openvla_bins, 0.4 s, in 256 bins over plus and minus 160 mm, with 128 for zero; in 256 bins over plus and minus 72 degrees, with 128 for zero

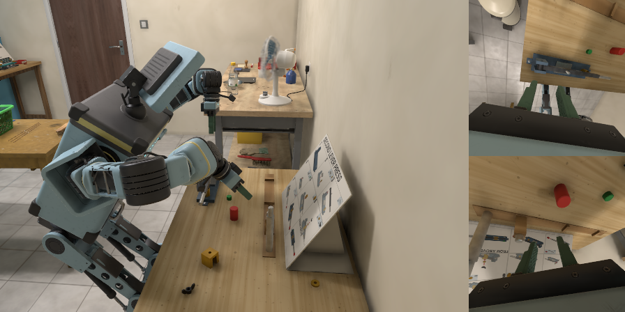R 34 123 1145, 58 60 56, -46 -33 82, 39. L -94 -111 1453, -1 97 25, -10 25 -96, 39. Base. Camera 732, -1 -90 -43

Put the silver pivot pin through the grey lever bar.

165 159 99 136 156 132 90 128 128 128 128 128 128 90 128 128 128
